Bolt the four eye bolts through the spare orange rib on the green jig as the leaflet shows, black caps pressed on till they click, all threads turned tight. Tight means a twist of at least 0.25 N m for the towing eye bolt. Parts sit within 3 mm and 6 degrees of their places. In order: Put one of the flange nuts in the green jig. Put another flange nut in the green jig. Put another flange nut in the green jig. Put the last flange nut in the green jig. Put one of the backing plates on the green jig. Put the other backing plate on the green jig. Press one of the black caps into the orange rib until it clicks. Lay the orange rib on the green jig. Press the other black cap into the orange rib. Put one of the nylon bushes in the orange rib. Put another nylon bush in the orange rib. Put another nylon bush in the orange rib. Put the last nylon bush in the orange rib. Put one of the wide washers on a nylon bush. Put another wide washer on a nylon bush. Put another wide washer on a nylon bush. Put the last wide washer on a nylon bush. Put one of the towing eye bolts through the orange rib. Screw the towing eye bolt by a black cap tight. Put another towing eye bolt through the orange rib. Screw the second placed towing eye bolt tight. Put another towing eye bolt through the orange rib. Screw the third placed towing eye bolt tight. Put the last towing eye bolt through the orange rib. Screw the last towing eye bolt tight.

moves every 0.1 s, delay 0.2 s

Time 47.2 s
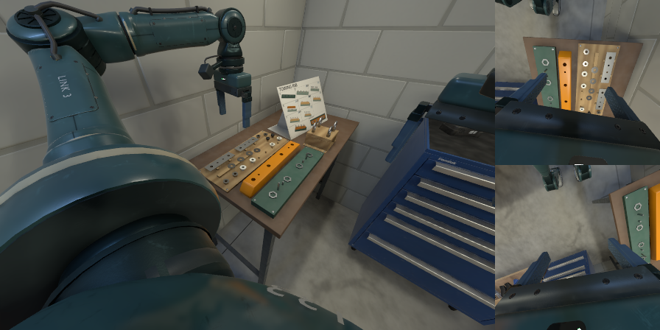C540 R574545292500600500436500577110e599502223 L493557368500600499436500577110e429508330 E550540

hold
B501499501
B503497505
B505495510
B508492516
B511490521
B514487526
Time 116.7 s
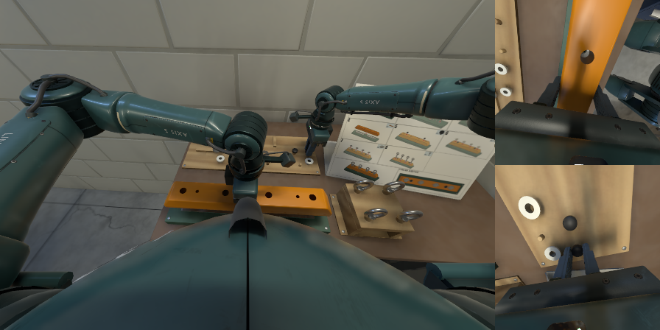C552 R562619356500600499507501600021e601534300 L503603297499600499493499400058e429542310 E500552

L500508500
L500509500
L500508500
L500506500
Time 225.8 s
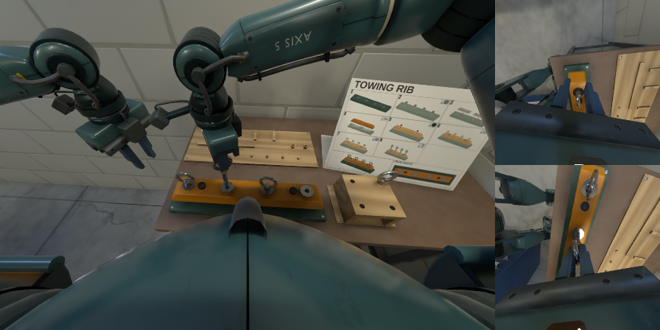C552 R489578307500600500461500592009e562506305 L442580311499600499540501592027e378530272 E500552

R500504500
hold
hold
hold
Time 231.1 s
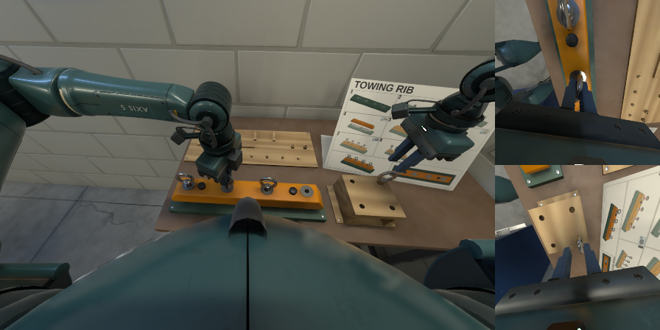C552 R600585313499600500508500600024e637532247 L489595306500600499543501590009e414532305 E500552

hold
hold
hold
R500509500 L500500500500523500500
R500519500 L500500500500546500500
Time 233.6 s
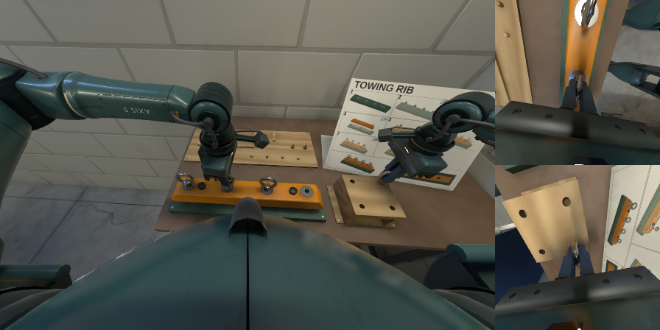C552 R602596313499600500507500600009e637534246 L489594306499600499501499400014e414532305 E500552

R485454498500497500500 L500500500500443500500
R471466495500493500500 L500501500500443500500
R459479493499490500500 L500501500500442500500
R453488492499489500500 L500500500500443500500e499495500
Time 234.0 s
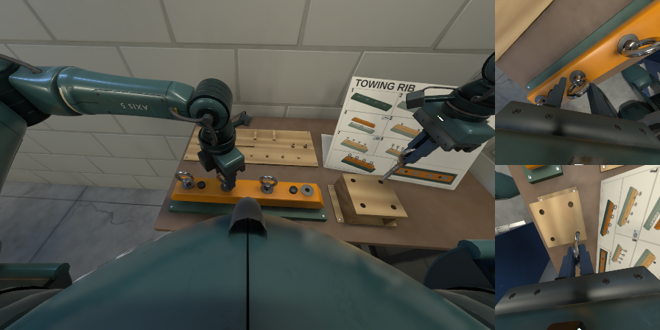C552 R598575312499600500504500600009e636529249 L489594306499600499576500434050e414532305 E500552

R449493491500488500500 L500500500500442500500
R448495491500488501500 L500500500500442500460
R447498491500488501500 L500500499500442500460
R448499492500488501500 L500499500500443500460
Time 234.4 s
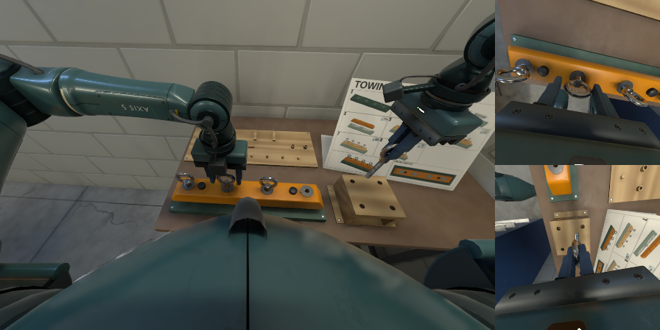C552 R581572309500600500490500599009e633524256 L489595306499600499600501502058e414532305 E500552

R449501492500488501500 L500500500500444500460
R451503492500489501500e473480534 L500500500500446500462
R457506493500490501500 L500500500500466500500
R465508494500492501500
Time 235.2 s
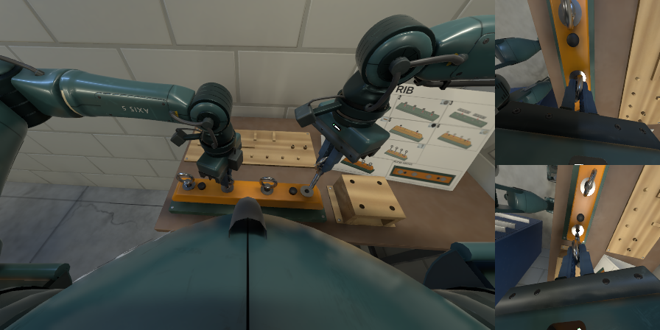C552 R544575303500600500461500592009e616512282 L489596306499600499540501592009e415533305 E500552

hold
hold
hold
R500503500
R500507500
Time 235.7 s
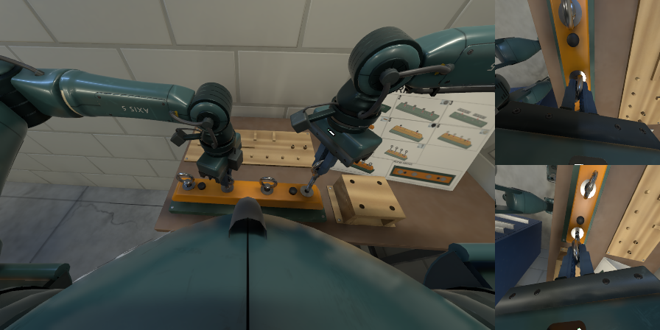C552 R544577303500600500461500592009e616513282 L489596306499600499540501592009e414533305 E500552

R500508500
R500507500
R500505500
R500504500
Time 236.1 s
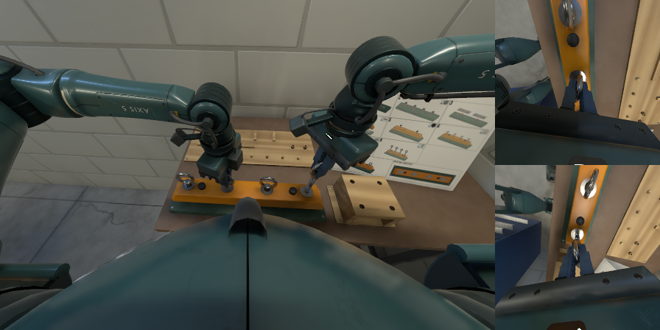C552 R544579303500600500461500592009e616514283 L489596306499600499540501592009e414533305 E500552

hold
R500501499
hold
hold
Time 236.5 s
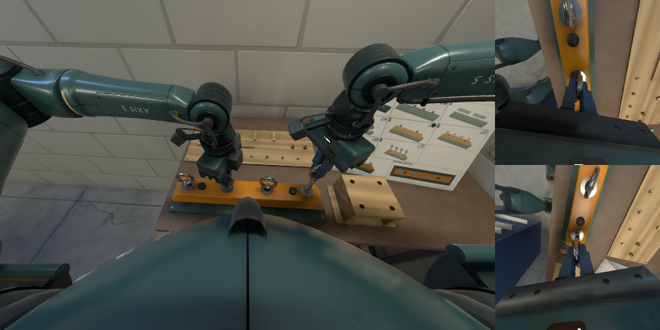C552 R544581303500600500461500592009e616515283 L489596306499600499540501592009e414533305 E500552

R500510500 L500500500500523500500
R500521500 L500500499500547500500
R500526499e497508506 L500500499500557500500e501498499
R500525499e498507505 L500500499500558500500
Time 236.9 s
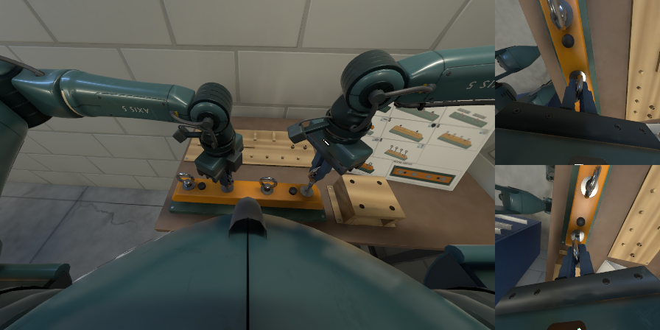C552 R544585303500600500461500592009e616517284 L489596306499600499567501575009e414533305 E500552

R500519499 L500500499500557500500
R500512500 L500500500500557500500
R500506500 L500500500500558500500
R500503500500504500500 L500500500500557500500
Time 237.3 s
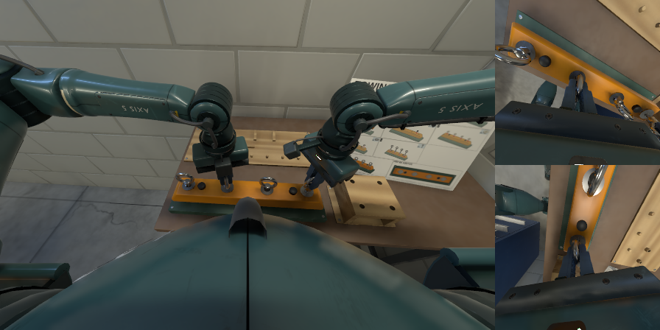C552 R544593303500600500461500592009e615519286 L489596306499600499599501511009e415532305 E500552

R500501500500523500500 L499500499500557500500
R500501500500543500500 L499500499499557500500e500500500
R500501500500554500500 L500500500499558500500
R500501500500557500500e497497500 L500500500500558500500
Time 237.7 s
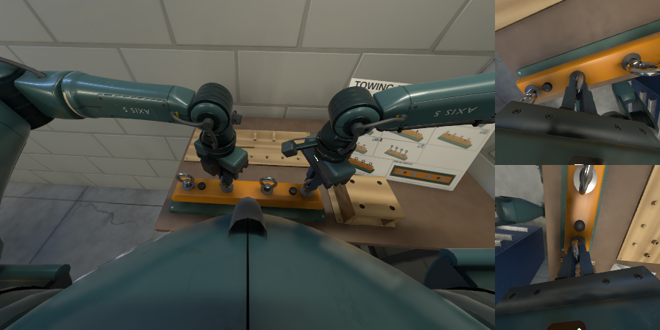C552 R544595303500600500491500600009e615520287 L489596306499600499568500426009e414534305 E500552

R500501500500556500500 L500500500500557500500e500500500
R500501500500556500500 L499500500500554500500
R500501500500556500500 L499500500500534500500
R500501500500557500500e499498499 L500500500500513500500
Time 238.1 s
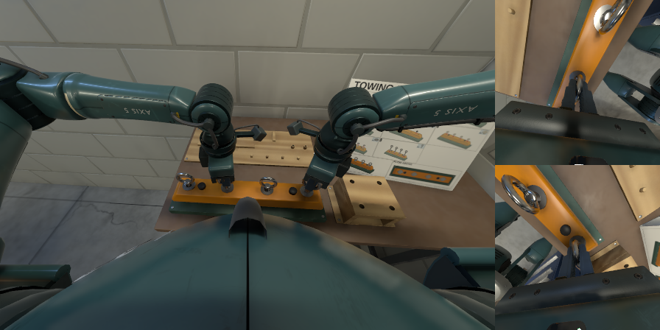C552 R544595303500600500567500574009e614519287 L489596306499600499492499400009e415534305 E500552

R500501500500557500500 L500500500
R500501500500557500500
R500501500500557500500e499496500
R500501500500556500500
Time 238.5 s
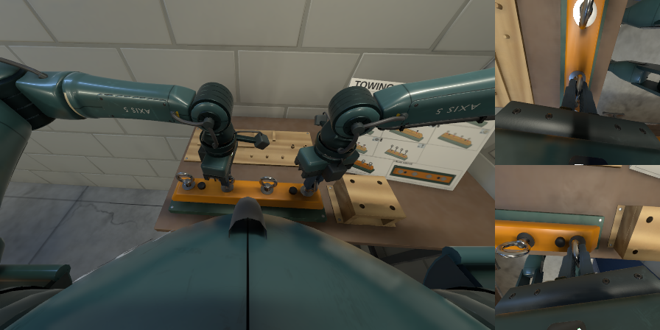C552 R544594303500600500599500511009e614517286 L489595306499600499480499402009e415534305 E500552

R499501500500556500500
R499501500500553500500e497496501
R500501500500534500500
hold
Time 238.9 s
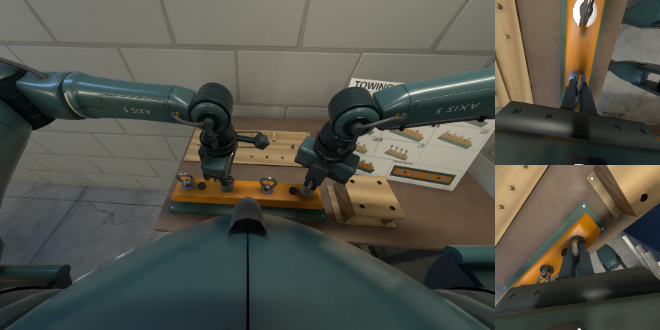C552 R544594303500600500570500429009e613516287 L489596306499600499481499402009e415534305 E500552

hold
R500501500500500500500
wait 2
R500500500499477500540 L499500500500477500540
R500500500499453500540 L499500500500454500540e498496499
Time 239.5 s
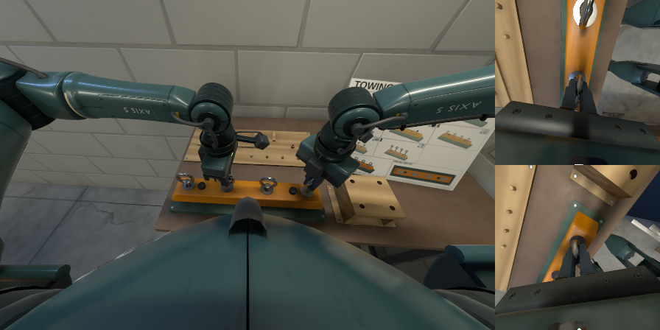C552 R544594303500600500562500421009e613515286 L489596306499600499481499402009e415534305 E500552

R500500500500443500540e501502500 L500500500500444500540
R500499500500443500538 L500500500500443500540
R499499500500442500500 L500500500500442500540
R500500500500443501500 L499501500500443500540
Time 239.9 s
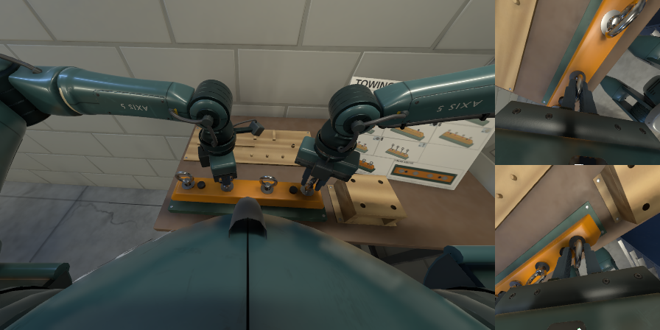C552 R544594303500600500596500474033e613516286 L489595306499600499542500409010e415532305 E500552

R500500500500443501500e502502499 L500500500500442500535
R500500500500442500500 L500500500500442500500
R500500500500442500500 L500500500500443500500
R500500500500443500460e501503500 L500500500500443500460
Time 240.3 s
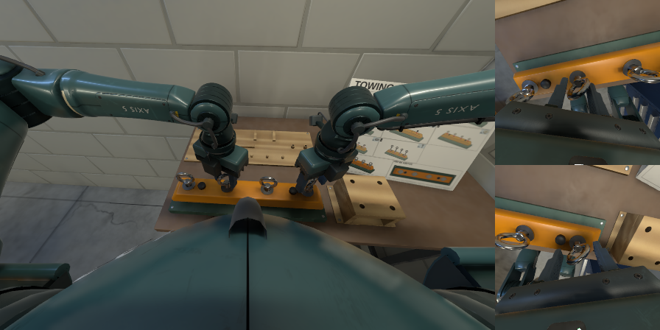C552 R544594303500600499584500554058e614518287 L489596306499600499596501471046e414533305 E500552

R500500500500443500460 L500500500500443500460
R500500500500442500460 L500500500500442500460
R500500500500443500460e501503500 L500500500500442500460
R500500500500450501464 L500500500500450501490
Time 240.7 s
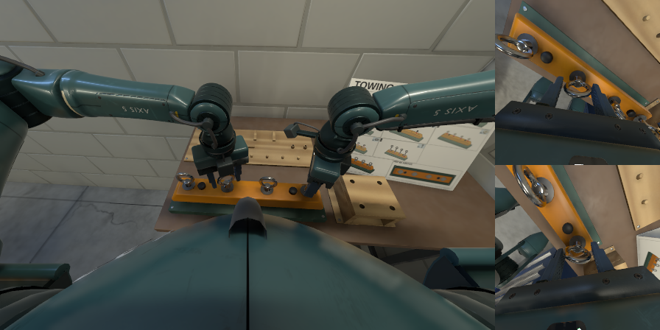C552 R544594303500600500516500599041e614520287 L489596306499600499586501551048e414533305 E500552

R500500500500489500500e501497499 L499500500500489500490
R500500500500531500500 L499500500500531500490
R499500500500553500500 L499500500500553500500e501499500
R500500500500558500500 L500500500500558500500
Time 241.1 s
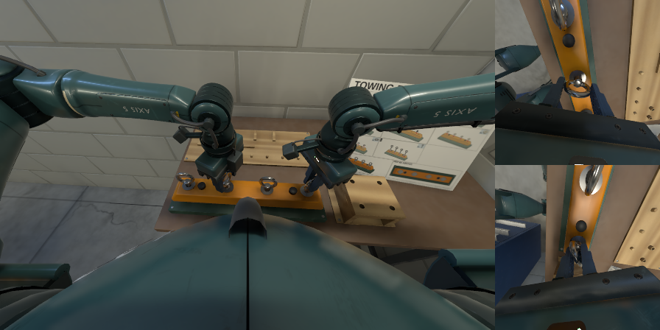C552 R544594303500600500477500597009e614519287 L489596306499600499559501581048e414533305 E500552

R500500500500558500500e498497500 L500500500500557500500
R500500500500558500500 L500500500500557500500
R499500500500558500500 L500500500500558500500
R499500500500557500500e498496500 L500500500500558500500e499499501
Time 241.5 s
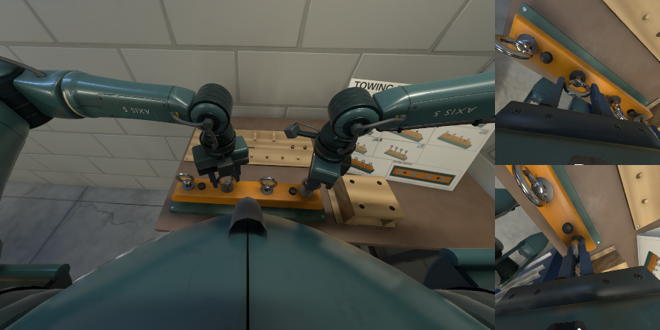C552 R544594303500600500556500583009e614518286 L489596306499600499599501511048e415533305 E500552

R500500500500557500500 L500500500500557499500
R500500500500558500500 L500500500500557499500
R500500500500557500500e498495500 L500500500500557500500
R500500500500557500500 L500500500500557500500
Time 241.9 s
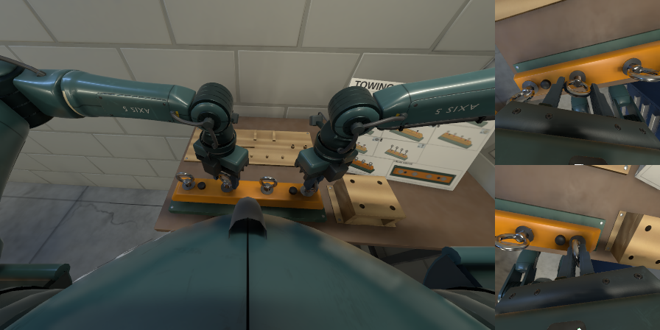C552 R544594303500600500599500513009e614517286 L489596306499600499574500433048e415533305 E500552

R499500500500557500500 L500500500499557500500
R499500500500550500540e499497500 L500500500499550500510e500499500
R500500500500512500540 L500500499499512500500
R500500500500469500540 L500500499500470500500
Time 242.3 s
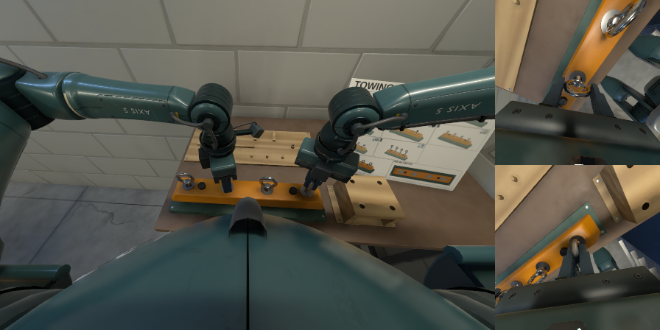C552 R544594303500600500577500436011e613516286 L489596306499600499502499400048e415534305 E500552

R500500500499447500534e501504501 L500500500500447500500
R500500500500443500500 L500500500500442500500
R500500500500443500500e501501500 L500500500500443500500
R500501499500443500500 L500500500500443500500
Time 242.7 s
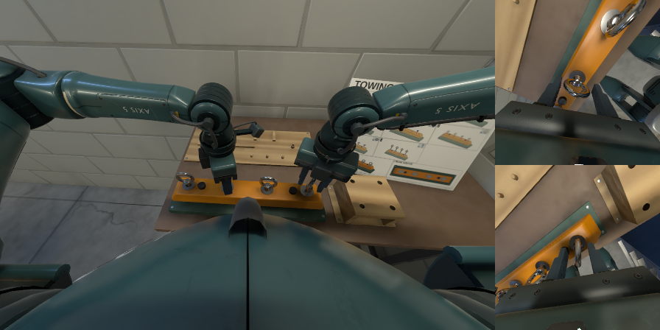C552 R544594303500600499596500473047e614517287 L489596306499600499543499410058e414534305 E500552

R500500500500442500500 L500500500500442500500
R500500500500442500500e503503499 L500500500500442500500e500497501
R500500500500443500500 L500500500500443500500
R500500500500442500460 L500500500500443501460
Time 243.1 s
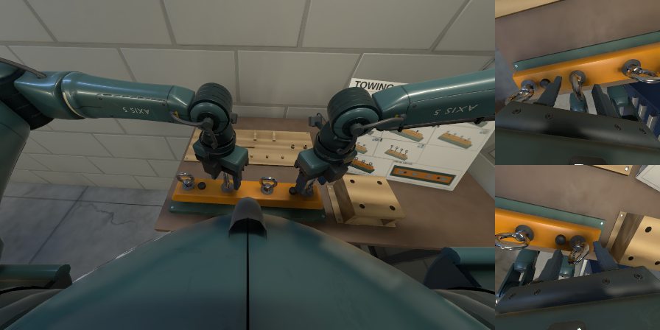C552 R544594303500600500584500554058e614518287 L489596306499600499596500471058e414533305 E500552

R500500500499443500460e502502500 L500500500500443501460
R500500500499442500460 L500500500500442500460
R500500500500443500460e501502500 L500500500500443500460
R500500500500447501465 L500500500500446500464
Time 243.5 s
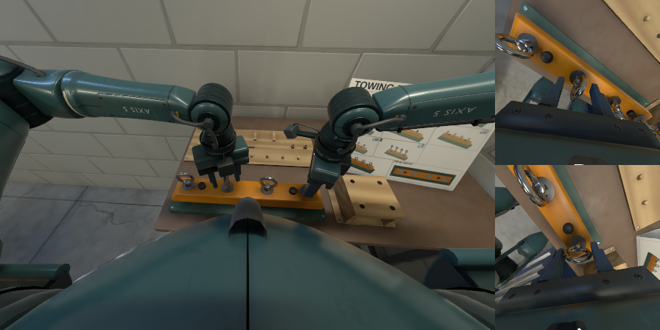C552 R544595303500600500526500596046e614519287 L489596306499600499590502543044e415533305 E500552

R500500500500466501500 L500500500500466500500
R500500501500487500500 L499500500500487500500
Le501497500
hold
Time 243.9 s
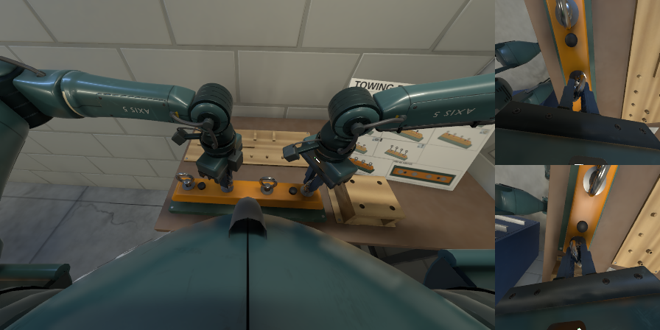C552 R544594303500600500456500590009e615521287 L489596306499600499540501592009e414533305 E500552

hold
R500500500500523500500 L500501500500523500500
R500500500500546500500e498496499 L500501500500547500500
R500500500500557500500 L500501500500558500500
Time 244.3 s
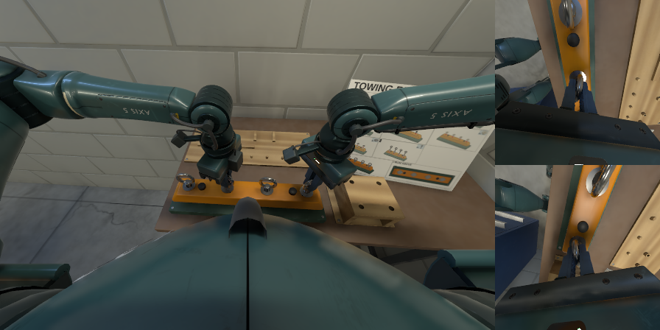C552 R544595303500600499459500591009e615521287 L489597306499600499542501591009e414533305 E500552

R500500500500558500500 L500501500500558500500
R500500500500558500500e499497500 L500501500500558500500e500498500
R500500500500557500500 L500501500500557500500
R500500500500557500500 L500501500500557500500
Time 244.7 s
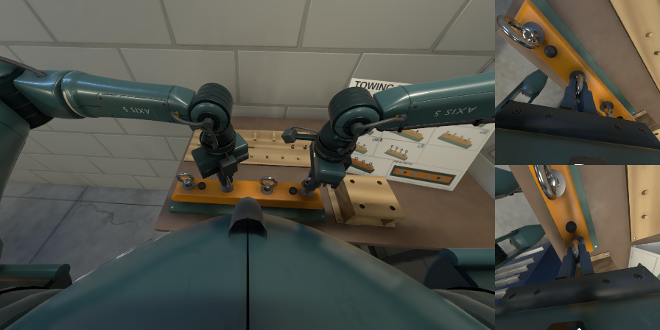C552 R544595303500600500528500596009e615519286 L489596306499600499591501541009e415533305 E500552

R500500500500558500500e498496500 L500501500500558500500
R500500500499558500500 L500501500500558500500
R499500500499557500500 L500501500499558499500
R499500500500557500500e498496500 L500501500499558500500
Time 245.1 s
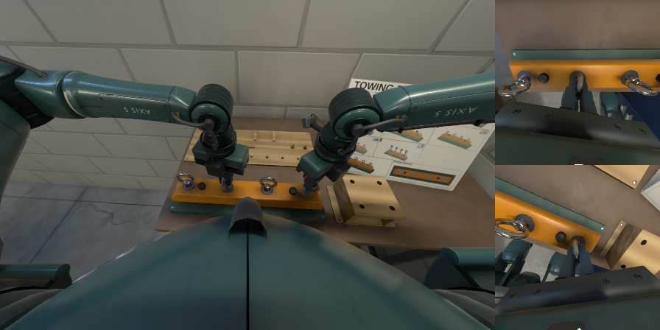C552 R544595303500600500594500534009e614518286 L489596306499600500587501450009e415533305 E500552

R500500499500558500500 L500501499500557500500
R500500499500558500500e498495500 L500501499500557500500e500498500
R500500500499550500540 L500501500499550500540
R499500500499511500540 L500500500499512500540
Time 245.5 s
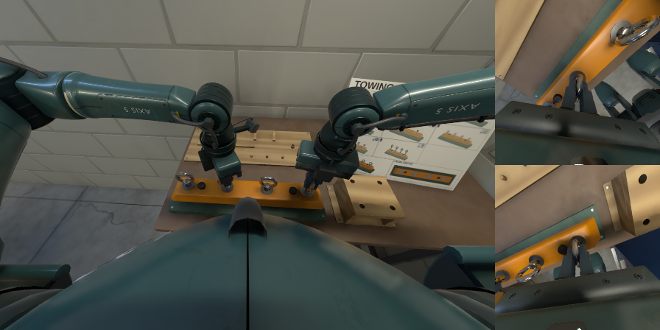C552 R544594303500600500588500453009e614516286 L489596306499600500522500402009e415533305 E500552

R500500500500469500540 L500500500500469500540
R500500500500447500537e501502500 L500500500500447500536
R500500500500443500500 L500500500500443500500
R500500500500442500500 L500500500500442500500
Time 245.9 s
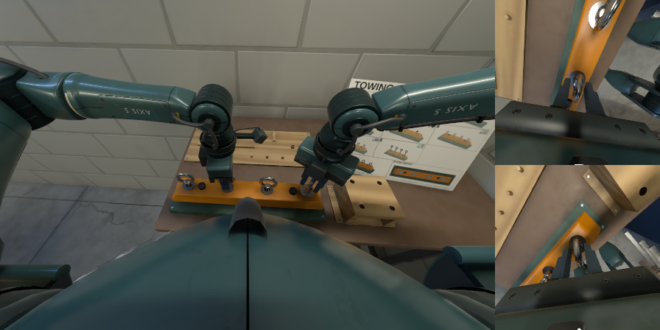C552 R544595303500600500589500454035e614517286 L489596306499600499522499402036e415534305 E500552

R500500500500442500500e501502500 L500500500500442500500e500496500
R500500500500442500500 L500500500500442500500
R500500500500442500500 L499499500500442501500
R500500500500443500500e501503500 L500500500500443501500
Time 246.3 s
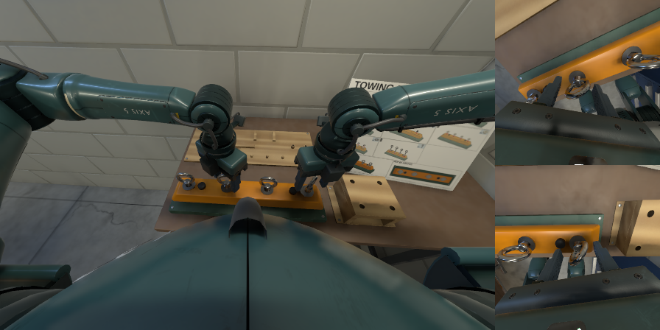C552 R544595303500600500594500535059e614518287 L489596306499600499587500451058e414533305 E500552

R500500500500443500460 L501500500500442500460
R500500500500442500460 L500500500500442500460
R500501500500443500460e501503500 L499500500500443500460
R500500500500443500460 L499500500500443501460
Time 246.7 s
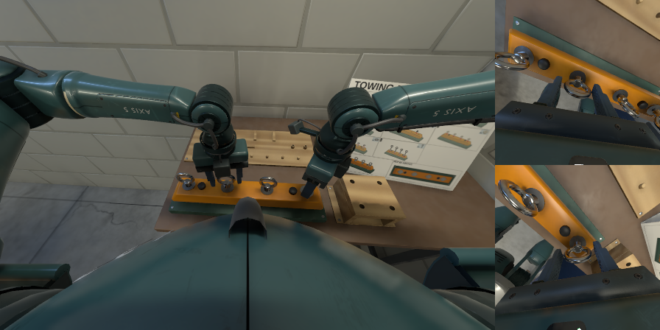C552 R544595303500600500537500593050e614520287 L489596306499600499594501533049e414533305 E500552

R500500500500450500464 L499501500500450501465e500496500
R500500501500489500500e500500500 L500501500500489500500
R500500501500531500500 L500500500500531500500
R500500500500553500500e499495500 L500500500500553500500
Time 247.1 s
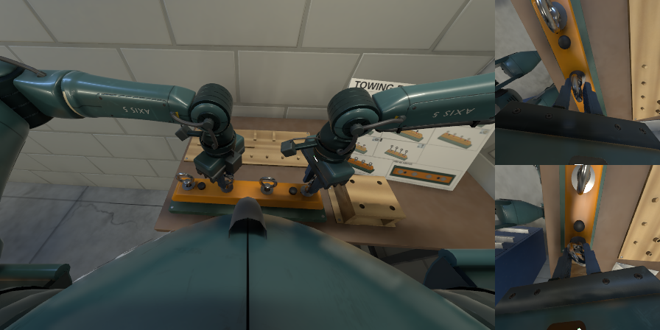C552 R544594303500600500465500594015e615520287 L489596306499600499549501587013e415532305 E500552

R500500500500558500500 L500500500500558500500
R500500500500558500500 L500500500500558500500
R500500500500558500500e500496499 L500500500500558500500
R500500500500558500500 L500500500500558499500
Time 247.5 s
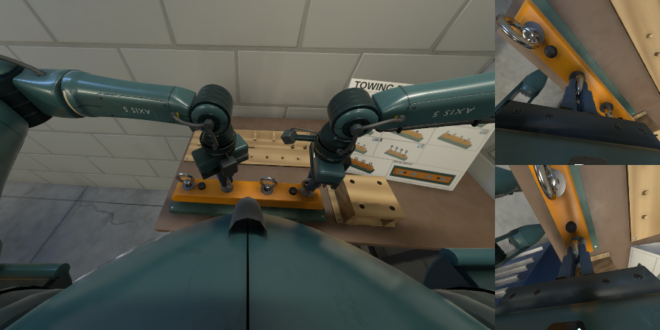C552 R544595303500600500538500593009e614519287 L489596306499600499595501531009e415533305 E500552

R500500500500558500500 L500500499499558499500
R500500500500557500500e499496500 L500500499499557500500
R500500499500557500500 L500500500500557500500
R499500499500558500500 L499500500500558500500
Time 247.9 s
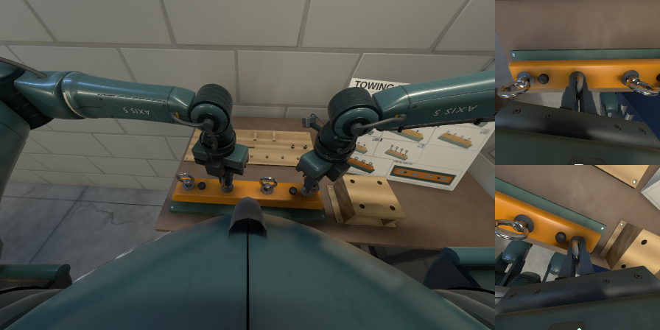C552 R544595303500600500594500534009e614518286 L489596306499600499587500450009e415534305 E500552

R499500499500558500500e498496500 L499500500500558500500e500498500
R500500500500557500500 L500500500500557500500
R500500500500554500500 L500500500500554500500
R500500500499534500500 L500500500500534500500
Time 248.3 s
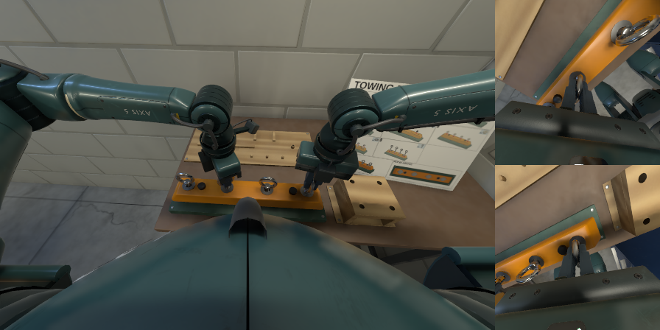C552 R544595303500600500588500453009e613516286 L489596306499600499521499402009e414534305 E500552

R499500500499513500500 L500500500500514500500
R499500500500502500500
hold
hold
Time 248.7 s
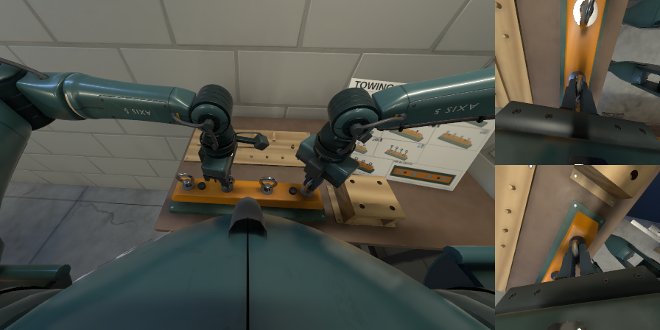C552 R544595303500600500562499421009e613516287 L489596306499600499480499402009e415534305 E500552

R500500500500477501540e500499499 L500500500500476500540
R500500500500454501540 L500500500500453500540
R500500500500444500540 L500500500500444500540
R500500500500443500537 L500500500500443500536e500499500
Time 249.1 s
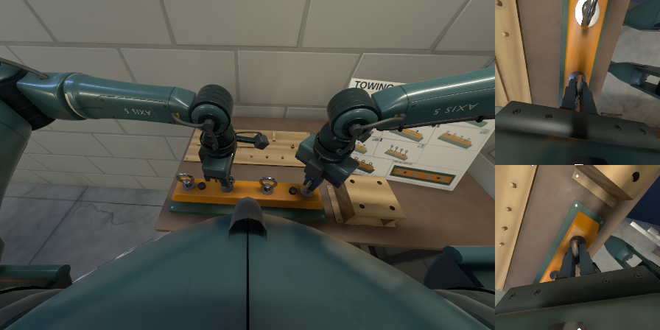C552 R544595303500600500577500437016e613516286 L489596306499600499502499400018e415534305 E500552

R500500500500442500500 L500500500500442500500
R500500500500442500500 L500500500500442500500
R500500500500443500500e500502499 L500500500500443500500e500498500
R500500500500443500500 L499500500500443500500
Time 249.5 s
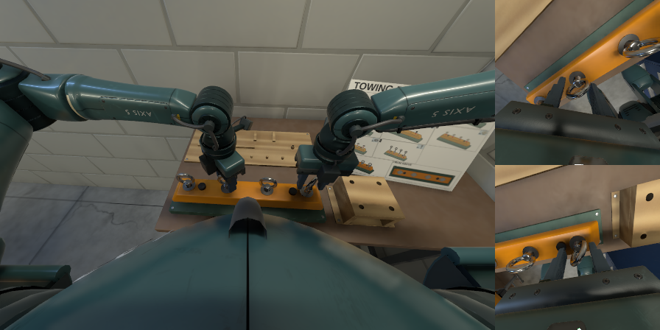C552 R544596303500600500599500515052e614519287 L489597306499600499576500435054e415535305 E500552

R500500500500442500500 L499499500500442500500
R500500500500443500460e501502500 L500499500500443500460
R500500500500443500460 L500500500500443501460
R500500500500443500460 L500501500500443501460
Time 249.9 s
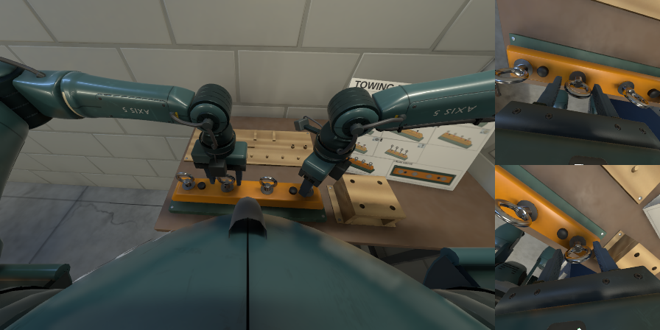C552 R544595303500600500555500583058e614519287 L489596306499600499599501512058e414533305 E500552

R500500500500443500460e501502500 L500500500500443500460e501497500
R500500500500450500462 L501500500500450500460
R500500500500489500500 L500500500500489500500
R500500500500531500500e499498500 L500500500500531500500
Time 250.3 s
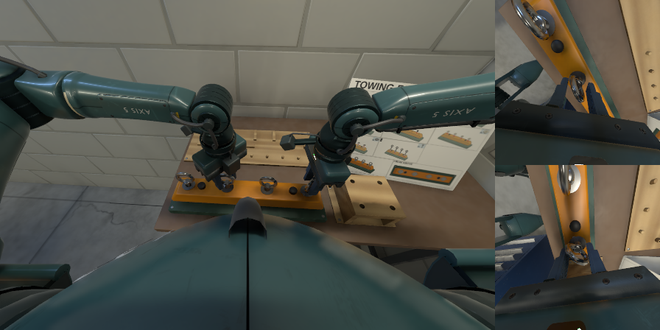C552 R544595303500600500476500597025e614520287 L489596306499600499558501581026e415533305 E500552

R500500500500553500500 L500500500500553500500
R500500500500557500500 L500500500500557500500
R500500500500557500500e499496500 L500500500500557500500
R500500500500557500500 L500500499500557500500
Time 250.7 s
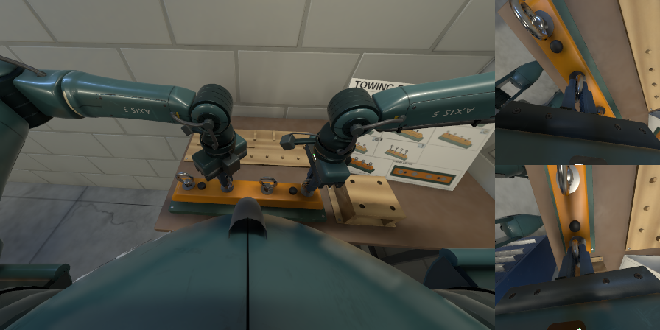C552 R544595303500600500518500598009e614520287 L489596306499600499586501550009e415533305 E500552

R500500500500558500500 L500500499500558500500e500499500
R500500500500558500500 L500500499499558500500
R500500500500558500500e498496500 L500500500499558500500
R500500500500558500500 L500500500499558500500
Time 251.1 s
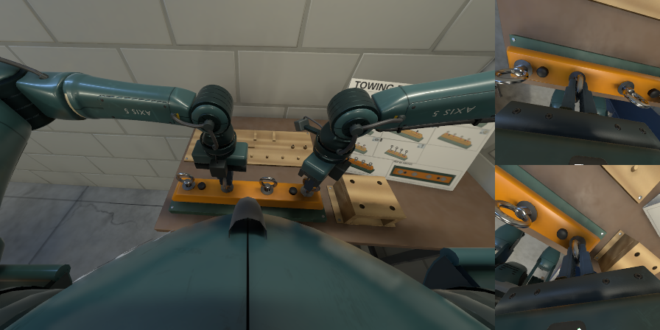C552 R544595303500600500585500553009e614518287 L489596306499600500595501470009e415533305 E500552

R499500500500558500500e498495500 L499500500500558500500
R499500500500558500500 L499500499500558500500
R499500500500557500500 L499500500500557500500e500499500
R500500500500551500540 L500500500499551500540
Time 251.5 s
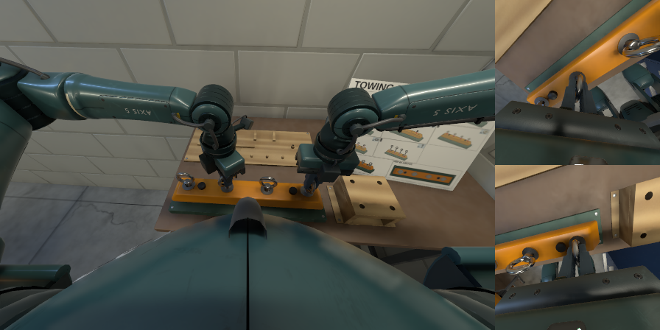C552 R544595303500600499596500472009e613517287 L489596306499600499541500409009e414534305 E500552

R500500499500512500540 L500500500499512500540
R500500499500469500540 L500500500500468500540
R500500500500447500540 L500500500500447500536e499496499
R500500500500443500500e502502498 L500500500500443500500
